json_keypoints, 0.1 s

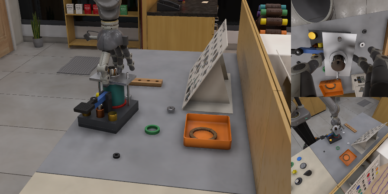R 534 282 154, 0 2 -100, 26 97 2, 81, tips 0 -56 176, 30 94 176, 0 48 178, -30 101 174. Base. Camera 812 -893 625, -12 90 -42, 99 13 -2
{"arm": {"points": [533.5, 279.8, 273.9, 520.6, 233.1, 153.0, 546.6, 330.6, 154.7], "thumb": [0.0, -56.3, 176.0], "index": [30.3, 94.1, 176.4], "middle": [0.0, 47.9, 177.8], "ring": [-30.3, 101.4, 173.8]}, "base": [0.0, 0.0, 0.000]}

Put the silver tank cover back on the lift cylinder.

{"arm": {"points": [533.1, 279.3, 272.2, 522.2, 239.8, 151.5, 544.3, 322.7, 153.0], "thumb": [0.0, -31.2, 173.0], "index": [30.3, 95.0, 176.4], "middle": [0.0, 11.9, 169.8], "ring": [-30.3, 101.0, 174.0]}, "base": [0.1, 0.0, 0.000]}
